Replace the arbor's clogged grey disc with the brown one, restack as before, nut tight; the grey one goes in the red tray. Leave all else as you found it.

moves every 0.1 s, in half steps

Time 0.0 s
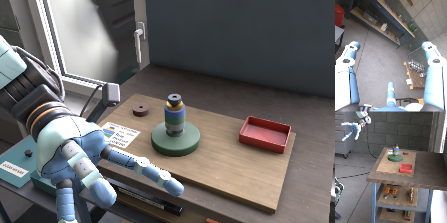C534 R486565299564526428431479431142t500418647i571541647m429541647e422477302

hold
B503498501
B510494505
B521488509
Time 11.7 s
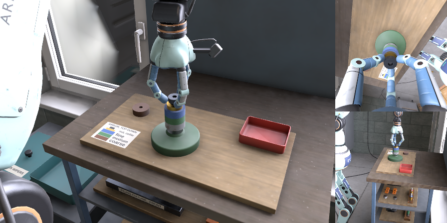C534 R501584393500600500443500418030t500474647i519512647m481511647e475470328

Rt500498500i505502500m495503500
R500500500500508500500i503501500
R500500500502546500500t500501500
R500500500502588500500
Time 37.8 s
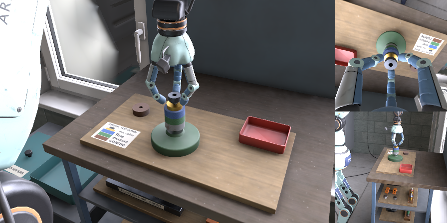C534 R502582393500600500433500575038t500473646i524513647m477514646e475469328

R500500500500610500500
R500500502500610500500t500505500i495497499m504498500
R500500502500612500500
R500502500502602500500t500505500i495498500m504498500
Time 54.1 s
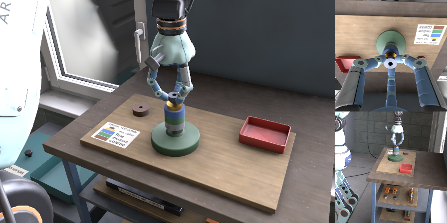C534 R502582394500600500453500588024t500479647i517509646m483511646e475469328

R500500498500610500500
R499500496500610502500
R499500496502610502500
R499500496500610500500i489490493m508487494
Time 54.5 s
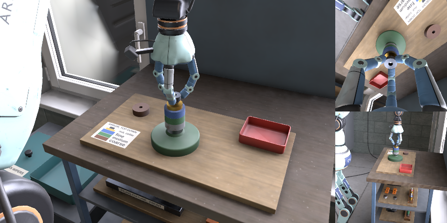C534 R502582394500600500533500594024t500479646i517509646m483511646e475470328

R499500496500612500500
R496500497500612500500
R496500497500610500500
R496500497502610500500
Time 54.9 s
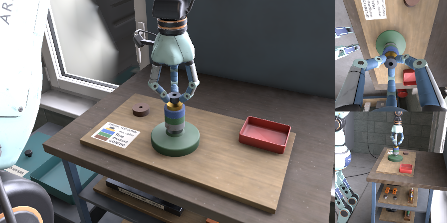C534 R502582394500600500588500548024t500479646i517509646m483511646e475470328

R496500497502612502500
R496500497500612502500
R496500499500610500500
R496500499500610500500
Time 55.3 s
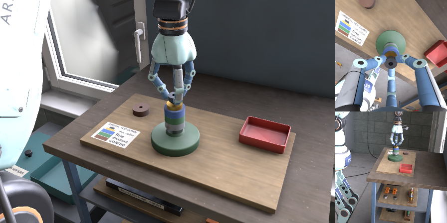C534 R502582394500600500590500457024t500479646i518509646m483511646e475470328

R496500499502604500500
R496500499502566500500
Rm507486495
hold
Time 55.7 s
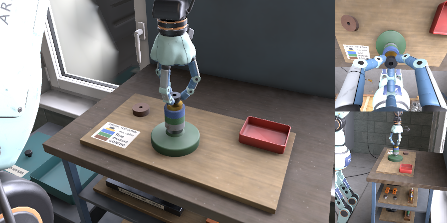C534 R502582393500600500559500419025t500479646i518509646m483509646e475469328

hold
R500500500500500500500i487489493m508490495
hold
hold
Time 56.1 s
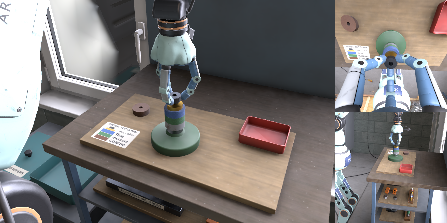C534 R502582393500600500559500419025t500479646i518509646m482508646e475470328

hold
Rt500509497i492493496m506495497
Rt500502500i499499500m501499500
Rt500498500i501501500m498501500
Rt500497500i503502500m497501500
Rt500495499i504502499m494503499
Ri504503500m496504500
